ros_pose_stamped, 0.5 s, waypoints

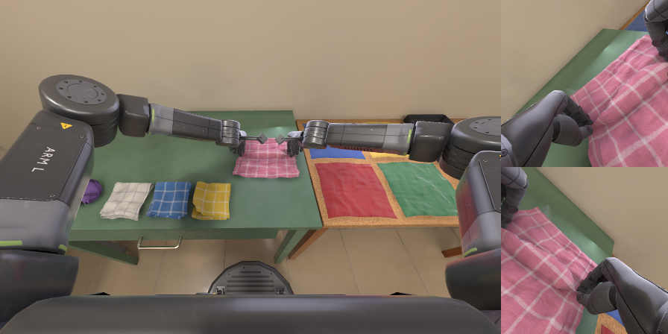R 555 -168 875, 0 0 -100, 100 10 0, 0, tips 15 38 124, 20 51 126, 4 50 125, -12 47 122, -28 49 109. L 560 38 875, 0 0 -100, -99 12 0, 0, tips 15 -38 125, 22 -49 125, 5 -48 125, -13 -47 122, -28 -49 109. Base. Head 0 52. Camera 74 -1 1417, 60 0 -80, 0 -100 0
right_pose: {position: {x: 0.5554, y: -0.1677, z: 0.8749}, orientation: {x: -0.672, y: -0.741, z: -0.001, w: 0.000}}
right_gripper: {position: 0.0000}
right_thumb: {thumb_x: 0.0145, thumb_y: 0.0385, thumb_z: 0.1240}
right_index: {index_x: 0.0199, index_y: 0.0512, index_z: 0.1257}
right_middle: {middle_x: 0.0042, middle_y: 0.0502, middle_z: 0.1250}
right_ring: {ring_x: -0.0121, ring_y: 0.0472, ring_z: 0.1216}
right_little: {little_x: -0.0280, little_y: 0.0494, little_z: 0.1092}
left_pose: {position: {x: 0.5599, y: 0.0383, z: 0.8754}, orientation: {x: -0.665, y: 0.747, z: -0.001, w: 0.001}}
left_gripper: {position: 0.0000}
left_thumb: {thumb_x: 0.0151, thumb_y: -0.0379, thumb_z: 0.1249}
left_index: {index_x: 0.0220, index_y: -0.0491, index_z: 0.1253}
left_middle: {middle_x: 0.0047, middle_y: -0.0482, middle_z: 0.1251}
left_ring: {ring_x: -0.0128, ring_y: -0.0472, ring_z: 0.1216}
left_little: {little_x: -0.0280, little_y: -0.0492, little_z: 0.1094}
base: {forward: 0.0000, left: 0.0000, turn_left: 0.000}
head: {pan: -0.001, tilt: 0.907}

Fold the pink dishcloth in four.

right_pose: {position: {x: 0.5552, y: -0.1686, z: 0.8947}, orientation: {x: -0.668, y: -0.744, z: -0.008, w: 0.010}}
right_gripper: {position: 0.0002}
right_thumb: {thumb_x: 0.0188, thumb_y: 0.0671, thumb_z: 0.1103}
right_index: {index_x: 0.0195, index_y: 0.0336, index_z: 0.1174}
right_middle: {middle_x: 0.0047, middle_y: 0.0430, middle_z: 0.1209}
right_ring: {ring_x: -0.0120, ring_y: 0.0479, ring_z: 0.1214}
right_little: {little_x: -0.0278, little_y: 0.0499, little_z: 0.1091}
left_pose: {position: {x: 0.5596, y: 0.0374, z: 0.8955}, orientation: {x: -0.661, y: 0.750, z: -0.006, w: -0.007}}
left_gripper: {position: 0.0003}
left_thumb: {thumb_x: 0.0184, thumb_y: -0.0699, thumb_z: 0.1092}
left_index: {index_x: 0.0185, index_y: -0.0308, index_z: 0.1164}
left_middle: {middle_x: 0.0050, middle_y: -0.0402, middle_z: 0.1209}
left_ring: {ring_x: -0.0128, ring_y: -0.0471, ring_z: 0.1216}
left_little: {little_x: -0.0279, little_y: -0.0492, little_z: 0.1094}
base: {forward: 0.0002, left: 0.0000, turn_left: 0.000}
